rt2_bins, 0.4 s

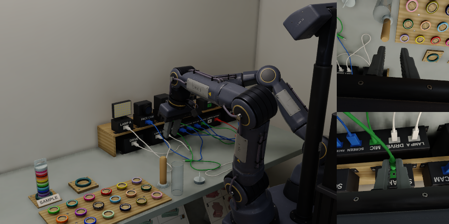R 689 1 933, 58 0 -82, 0 100 0, 9. L 338 290 1047, 31 -1 -95, 1 100 0, 25. Base. Camera -702 1105 1593, 74 -58 -34, -61 -79 0

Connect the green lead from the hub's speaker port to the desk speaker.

0 134 128 130 128 128 128 255 128 128 128 128 128 128 197 128 128 128
